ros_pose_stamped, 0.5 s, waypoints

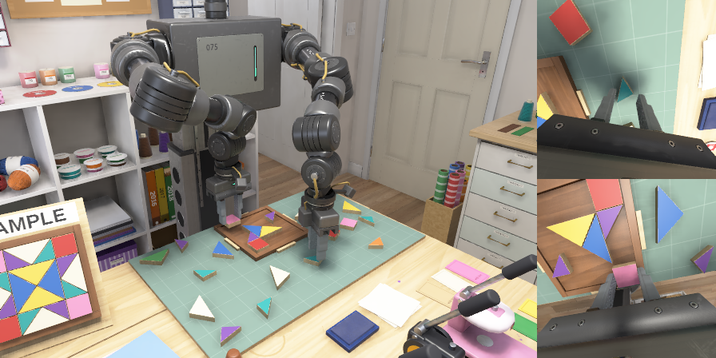R 334 -142 53, 0 0 -100, 7 -100 0, 38. L 578 -49 49, 0 0 -100, 95 -31 0, 37. Base. Camera 1165 -604 604, -74 52 -42, 58 82 0
right_pose: {position: {x: 0.3335, y: -0.1415, z: 0.0533}, orientation: {x: 0.999, y: 0.034, z: -0.001, w: 0.001}}
right_gripper: {position: 0.0382}
left_pose: {position: {x: 0.5778, y: -0.0493, z: 0.0485}, orientation: {x: 0.808, y: 0.589, z: 0.000, w: 0.001}}
left_gripper: {position: 0.0366}
base: {forward: 0.0000, left: 0.0000, turn_left: 0.000}

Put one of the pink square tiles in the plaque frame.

right_pose: {position: {x: 0.3336, y: -0.1416, z: 0.0409}, orientation: {x: 0.999, y: 0.035, z: 0.000, w: 0.001}}
right_gripper: {position: 0.0323}
left_pose: {position: {x: 0.5778, y: -0.0494, z: 0.0321}, orientation: {x: 0.808, y: 0.589, z: 0.001, w: 0.001}}
